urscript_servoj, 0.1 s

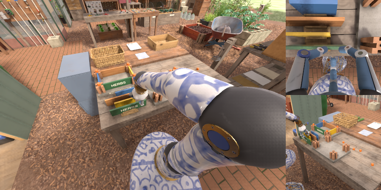R joints -4 -6 19 129 -2 36 128, 408 146 134, 33 9 -94, -19 -97 -16, 34, tips 0 -26 146, 21 12 145, -21 12 145. Torso joints 482. Base. Camera 16 146 642, 64 -4 -77, -7 -100 0
servoj([-0.0735, -0.0999, 0.3395, 2.2599, -0.0303, 0.6314, 2.2286])
rq_move(194)
set_thumb([0.000, -0.026, 0.146])
set_index([0.021, 0.012, 0.145])
set_middle([-0.021, 0.012, 0.145])
set_torso([0.482])
set_base([0.000, 0.000, 0.0000])

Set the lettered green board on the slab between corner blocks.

servoj([-0.1173, -0.0900, 0.4585, 2.2728, -0.1280, 0.6025, 2.4731])
rq_move(187)
set_thumb([0.000, -0.027, 0.147])
set_index([0.023, 0.014, 0.147])
set_middle([-0.024, 0.013, 0.147])
